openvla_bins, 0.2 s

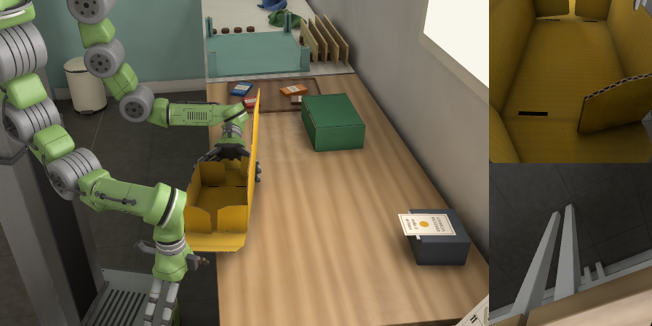R -142 294 1098, 4 84 55, 35 -52 78, 126, tips 18 -101 127, 18 102 129, -18 102 129, -18 -103 129. L -50 37 1428, -7 74 -66, -100 -1 10, 126, tips 19 88 137, 18 -91 136, -18 -87 138, -18 87 138. Base. Camera 1711, -3 -84 -55

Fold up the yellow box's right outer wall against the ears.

142 107 139 126 112 120 255 128 130 129 128 126 128 128 126 129 128 130 129 128 128 128 128 128 128 255 128 129 128 128 128 128 128 128 128 128 128 128 128 128 128
